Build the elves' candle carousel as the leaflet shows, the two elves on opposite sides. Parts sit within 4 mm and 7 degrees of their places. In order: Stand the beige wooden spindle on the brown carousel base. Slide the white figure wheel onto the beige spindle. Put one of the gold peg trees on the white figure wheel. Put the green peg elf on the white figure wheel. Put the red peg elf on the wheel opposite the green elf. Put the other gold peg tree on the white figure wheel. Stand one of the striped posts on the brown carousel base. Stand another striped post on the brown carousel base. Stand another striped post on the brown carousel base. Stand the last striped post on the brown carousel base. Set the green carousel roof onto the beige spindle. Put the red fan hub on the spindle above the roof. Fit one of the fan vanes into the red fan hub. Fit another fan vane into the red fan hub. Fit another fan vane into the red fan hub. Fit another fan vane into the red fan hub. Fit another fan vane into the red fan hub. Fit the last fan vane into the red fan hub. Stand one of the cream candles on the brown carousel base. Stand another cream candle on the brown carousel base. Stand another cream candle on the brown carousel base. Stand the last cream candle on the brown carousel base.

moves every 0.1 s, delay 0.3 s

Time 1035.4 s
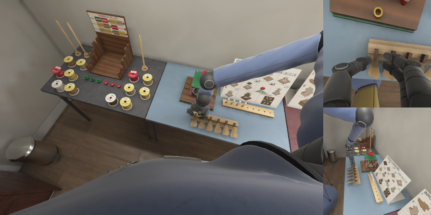C561 R562716353508599509597494478029t500474677i515525678m485525678e646571349

R499512499t500506498i500496499m500496499
R499507499t500502500i500499500m500499500
R499501498t500503499i500497500m500498500
Rt500505498i500496499m500496499
Rt500504498i500496499
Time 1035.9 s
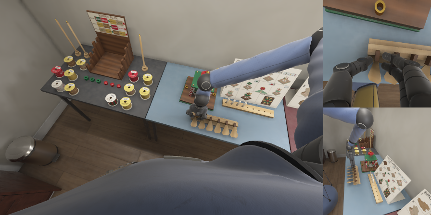C561 R562722353510599507597492478022t500478676i515522677m485522677e643574351

Rt500505499i500495499m500496499
hold
Rm500498500
Rt500503499i500497500m500497499
Rt500504499m500496499
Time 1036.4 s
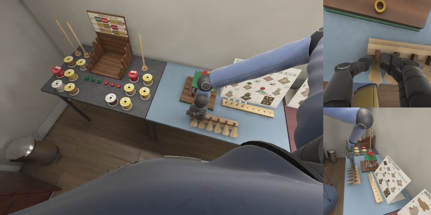C561 R562722353510599507597492478014t500482674i515519677m485519677e642574351

hold
hold
R499499499t500504499i500498500m500496499
R499495499
R499490499i500497500
R499487499t500504499i500497499m500496499
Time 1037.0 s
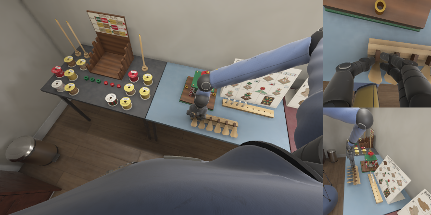C561 R562722353510599507597492478011t500484675i515517677m485518677e643574351

R499487499
R499492499t500505498i500497499
Rm500496499
Ri500497499
hold
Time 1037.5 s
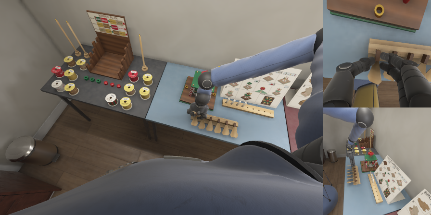C561 R562718353510599507597492478010t500484675i515516677m485517677e644572351

R499497499m500495499
R500487500500499500500
R501475503500497500500e507483497
R504463510500494499500e510473497
R507455518500491499500e515467493
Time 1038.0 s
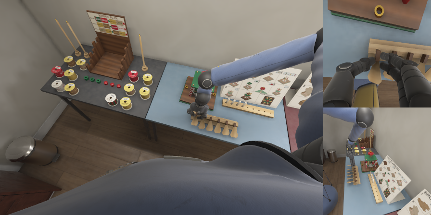C561 R562716353510599507597492478010t500484675i515516677m485517677e644572351

R510452525499489499500e519466489
R511454528499488499500e517468488
R513456531499487499500e517470487
R513457533500486499500e515472487
R514458534500486499500
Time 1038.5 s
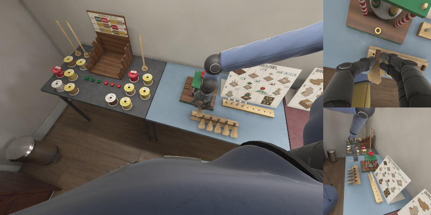C561 R566695362509599508599492493010t500484675i515516677m485517677e650557348

R514460535499486499500
R515462537499487499500
R515466538500488499500
R516474537500490499500e503486495
R514484534500492499500
